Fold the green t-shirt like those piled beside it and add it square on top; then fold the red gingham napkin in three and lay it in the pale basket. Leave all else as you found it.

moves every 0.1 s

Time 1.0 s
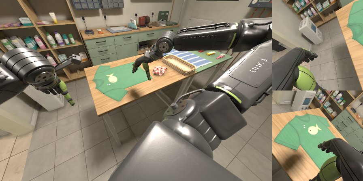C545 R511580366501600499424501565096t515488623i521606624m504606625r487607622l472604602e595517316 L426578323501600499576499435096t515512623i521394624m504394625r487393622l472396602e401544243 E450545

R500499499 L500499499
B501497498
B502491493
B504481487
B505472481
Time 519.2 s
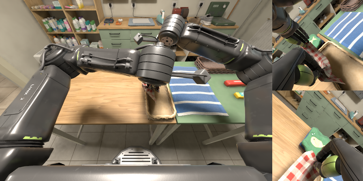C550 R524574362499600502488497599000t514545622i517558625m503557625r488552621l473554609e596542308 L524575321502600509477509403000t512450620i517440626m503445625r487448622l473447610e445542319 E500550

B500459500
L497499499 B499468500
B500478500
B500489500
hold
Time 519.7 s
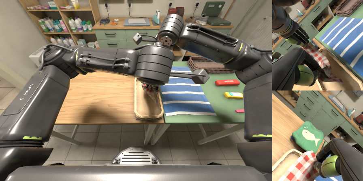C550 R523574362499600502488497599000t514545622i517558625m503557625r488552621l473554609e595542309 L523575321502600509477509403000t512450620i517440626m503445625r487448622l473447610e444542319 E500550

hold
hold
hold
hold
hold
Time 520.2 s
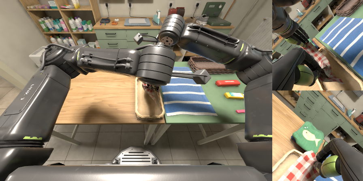C550 R524574362499600503488497599000t514545622i517558625m503557625r488552621l473554609e596542309 L524575321502600509477509403000t512450620i517440626m503445625r487448622l473447610e446542319 E500550

hold
hold
hold
hold
hold
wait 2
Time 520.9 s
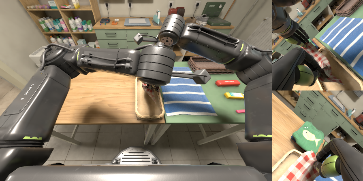C550 R524574362499600502488497599000t514545622i517558625m503557625r488552621l473554609e597542309 L524575321502600509477509403000t512450620i517440626m503445625r487448622l473447610e446542319 E500550

R500501499 L500501499e498497500
R501503498 L501503498e500494499
R502505498 L501505498e500495499
R502507498 L502508498e501496499
R502509498 L502509498e501495499
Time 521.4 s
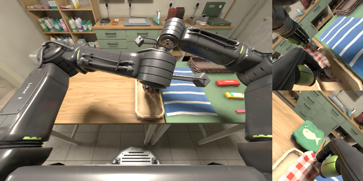C550 R525576362499600503488497599000t514545622i517558625m503557625r488552621l473554609e598544308 L525577321502600509477509403000t512450620i517440626m503445625r487448622l473447610e446540319 E500550

R502510498 L502509498e500497500
R502511498 L502510498e501498500
R502511498 L501511498e500498500
R502511498 L501511498e502501500
R501510498 L501511498
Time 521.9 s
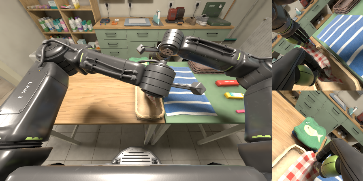C550 R526583362499600502488497599000t514545622i517558625m503557625r488552621l473554609e600547307 L526584320502600509477509403000t512450620i517440626m503445625r487448622l473447610e447539318 E500550

R500510498 L501511499
R500511499 L500511499
R500511499 L500511499
R500510499 L500510499
R500511498 L500510498
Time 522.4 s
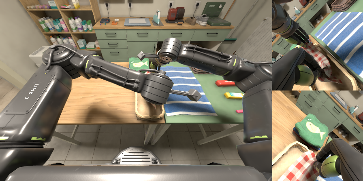C550 R527589361499600503488497599000t514545622i517558625m503557625r488552621l473554609e601551307 L527590320502600509477509403000t512450620i517440626m503445625r487448622l473447610e448543319 E500550

R500511499 L500511498
R499510499 L499511499
R497510499 L497510499
R495510499 L495510499
R494510499 L493510499
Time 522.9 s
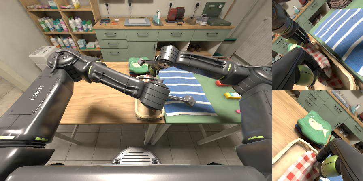C550 R526596361499600503488497599000t514545622i517558625m503557625r488552621l473554609e601554307 L526597320502600509477509403000t512450620i517440626m503445625r487448622l473447610e447547319 E500550

R494510499 L493510499
R494510499 L494510499
R494509499 L494510499e495502500
R494509499e497501502 L494509499
R494509499e497501502 L494508499
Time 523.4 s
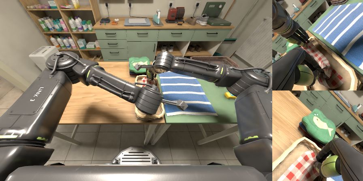C550 R524601361499600502488497599000t514545622i517558625m503557625r488552621l473554609e599556308 L523602320502600509477509403000t512450620i517440626m503445625r487448622l473447610e445549319 E500550

R494507499e496505502 L495507499
R495506499e496504502 L496506500
R497503499e498501501 L497504500
R499501499e500502500
hold
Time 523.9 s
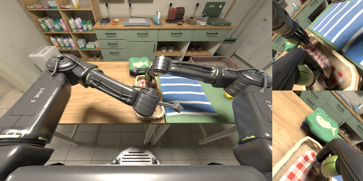C550 R522605361499600502488497599000t514545622i517558625m503557625r488552621l473554609e597558309 L522606320502600509477509403000t512450620i517440626m503445625r487448622l473447610e443551319 E500550

hold
L499499499
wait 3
L499499499
hold
hold
R498500499 L498500499
R497501499 L498501499
R496502499 L498502499499499500500
R495502499 L498503500
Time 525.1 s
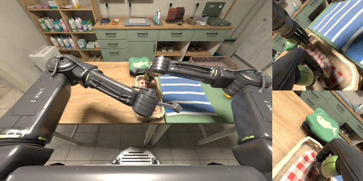C550 R521606361499600503488497599000t514545622i517558625m503557625r488552621l473554609e597558309 L521607320502600509478509403000t512450620i517440626m503445625r487448622l473447610e443551319 E500550

R495503499 L498503500499499500500
R495504499501499500500 L498504499498499500500
R496505499 L498504499
R497505498 L498505500499499501500
R498505499 L499505500
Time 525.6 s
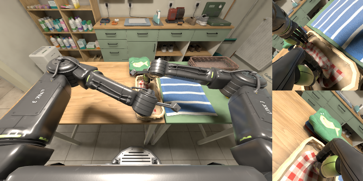C550 R519608361499600503487497599000t514545622i517558625m503557625r488552621l473554609e595560310 L520610320501600506479506402000t512450620i517440626m503445625r487448622l473447610e442553319 E500550

R499504499 L500505499499499500500
R499504499 L500505499
R499505499501500500500 L500505499499500500500
R500506499 L500505499498500500500
R500506499501500500500 L500505499498499500500
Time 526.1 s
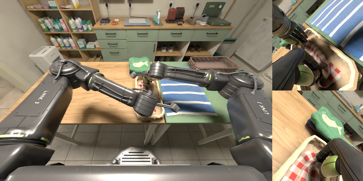C550 R519612361499600504487496599000t514545622i517558625m503557625r488552621l473554609e595562310 L521613320501600503480504402000t512450620i517440626m503445625r487448622l473447610e443555319 E500550

R500505499 L500505499
R499504499 L500504499
R500502500 L500503499
R500501500501500500500 L500502499499500500500
R500501499 L500501499
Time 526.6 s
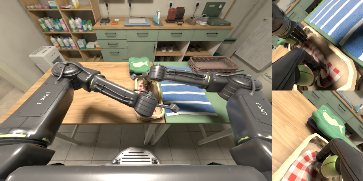C550 R519614361499600505488495599000t514545622i517558625m503557625r488552621l473554609e595564309 L521615320501600502481502402000t512450620i517440626m503445625r487448622l473447610e443557319 E500550

hold
R499499499
hold
Rm502492496
R499499501t504518492i503484494m502494497r500503500l499502500 L500500499497499501500t506487494i503517494m501505498r500498500l499497500
R499500502500501500500t502501499i504494498m501499499r500507500l499506500 L500500498495498501500t504504501i503507497m501499499r500494500l500495500
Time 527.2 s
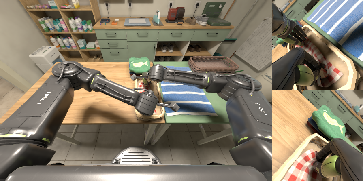C550 R519614362499600505488495599000t515545622i518558625m504558625r488553621l472555609e595564309 L521616320500600499482499402000t513450620i520441626m503445625r487447622l472446610e443557319 E500550

R499500503t501489503i503502500m500503501r500508500l500506500 L500499497495498501500t503516504i503500499m501495500r500493499l499491500
R499500503501501500500t500487503i502503500r500507500l500507500 L500499497496498501500t501518504i501498499m500494500r500493500l499492500
R499499502501501500500t500488502i501504500m500503500 L500499497496498501500t501517504i500497501m500495501l500495500
R499500502t500490502i501502500m500501500 L499499497496498500500t500506502i500498501m500498501
R499500502501501500500 L499499497496498500500t500501500
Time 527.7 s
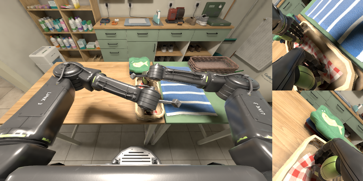C550 R518614364498600506490494599014t515532624i521561625m504561625r488561621l472563609e594564310 L521615318499600491485490402015t515469625i521439626m504438626r487439622l472437610e444558319 E500550

R499501502t499494501 L500500496496499500500t500498500
R499501502501501500500 L500500496497499501500m500501500
R499502502 L500500496497499501500t500499500
R499502503501501500500t500499500 L500500496496499500500
R499502503t501502500i499500500m500499500r500496500l500496500 L500500496496498500500
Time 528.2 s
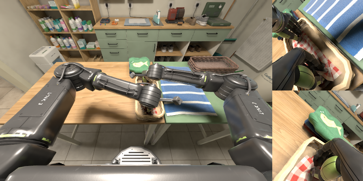C550 R518614366498600508492492599020t514526625i522561625m504561625r488561621l472563609e593564311 L521615317498599484488484402014t515467625i521437626m504439626r487439622l472437610e444559320 E500550

R500502503501501499500t501510498i499497499m500498499r500494500l500494500 L500500496496498501500
R500503503t502517496i499495498m500497498 L500501496496499501500i500503499
R500503502501501500500t502519495i500493498m500496499
Rt502513496i500496499m500498499 L499501497i500504499
Rm500499500r500499500 L499501497499500500500
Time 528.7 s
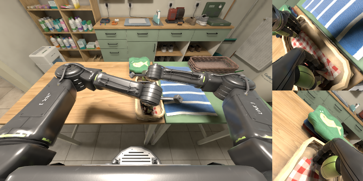C550 R518615367498600508493492599000t515541622i521555623m504557624r488556621l472558609e592565311 L521615316498598480490480403013t515467625i521439625m504439626r487439622l472437610e445559319 E500550

Rt501501500i500501501l501499500
Rt500497502i500502501m500501501r500499500
Rt500495502r500499500l500498500 Lm500499500
Rm500500501r500498500
Rl500498500 Li500499500
Rt499496501 Lm500499500
R499499498i500501500m500501500r500501500l500501500
R499498496t499493502i500504501m500504500r500506500l500506500 Li500498501
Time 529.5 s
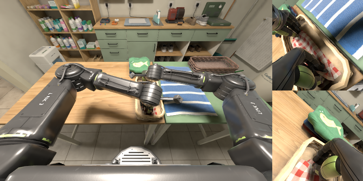C550 R518615367498600509493491599003t515539623i521557624m504557625r488554621l472556609e592565311 L521615315498598479490479403012t515467625i521441625m504439625r487439622l472437610e445559319 E500550

R500497496t500490502i500508501m500508500r500508500l500509500
Rt500489502i500508501m500508501r500508500l500511500 Lm500499501
R499498499t500491501m500506500r500509500
R499496499t500493500l500505500 Li500497500
R500494499499500500500t500495500m500501500e500493501
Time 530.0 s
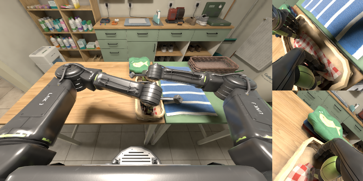C550 R518613366498600508493492599025t515526624i521566626m504566625r488566621l472568609e593565311 L521615315498598479490479403012t515467625i521440625m504439625r487439622l472437610e445559319 E500550

R500494499t500498500
R500495500499500500500t500501500 Li500498501
Rt500502500
R499498499
Li500497501
hold
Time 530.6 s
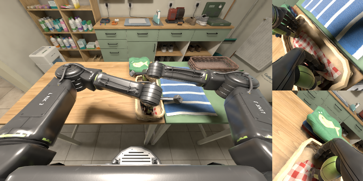C550 R518612366498600507493493599024t515527624i521566626m504566625r488567621l472568609e593563311 L521615315498598479490479403012t515467625i521440625m504439625r487439622l472437610e445559319 E500550

R499497500
R499492500499500500500
R501487500 L499500500499500500500
R502483501499500499500 L499500500498500500500
R503480501498500499500 L500499500498499500500
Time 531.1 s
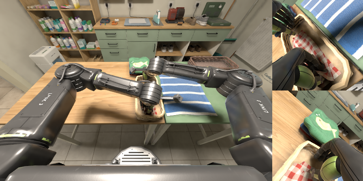C550 R519608366499600506493494600024t515527624i521566626m504566625r488567621l472568609e593560311 L521615315498598478490478403013t515467625i521440625m504439625r487439622l472437610e444559319 E500550

R505478502497500500500 L500499500497499500500
R509478502 L500499499497499500500
R513478501498500499500 L499499498496499500500i500497501
R516480501498500499500 L499499498496499501500t500503500i500495501m500498500r500497500l500497500
R519482501 L499499498496499501500i500495501
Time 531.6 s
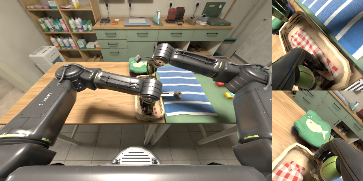C550 R526595368500600501493499600024t515527624i521566626m504566625r488567621l472569609e596554310 L521615315497596471492471405016t515468625i521437626m504438626r487438622l472435610e444560319 E500550

R520484501499500500500e514490492 L500499498496500500500e499501500
R521486500 L499500498497500500500e499498500
R521488499 L499500498497499500500t500503500i500493500m500497500r500497500l500497500
R520490499 L499500498497499500500
R521491499 L499500499497500500500i500494500
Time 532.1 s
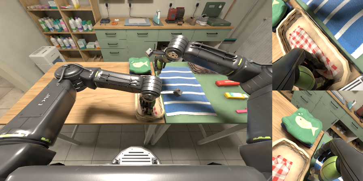C550 R538589368500600500493500600024t515527624i521566626m504566625r488567621l472569609e604551304 L521614314498594465493465407023t515472625i521433625m504434626r487434622l472432610e444560319 E500550

R522491498500499499500 L499500499497500500500
R522491497 L499500499497500501500
R523492497500499500500 L499500498498500501500
R523494497 L499500498498500500500
R522496497500499500500 L499500498498500500500
